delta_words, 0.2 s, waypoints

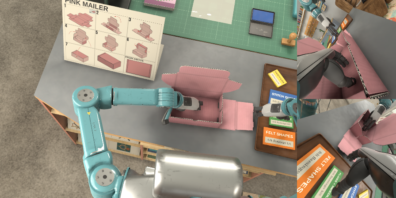R 518 1233 426, 36 93 11, -91 32 27, 96, tips 15 -12 123, 21 106 124, 4 107 125. L 176 1264 473, 1 98 22, -100 2 -5, 50, tips 15 -15 124, 21 -79 125, 4 -80 125. Base. Camera 1283, 1 93 38, 100 -1 0

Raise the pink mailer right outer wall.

R left 2 down 15 away 2 tipaway 0t500500500i500501500m500500500 L left 1 down 14 tipaway 0 close 14t504493500i501498500m500501500 B500500500
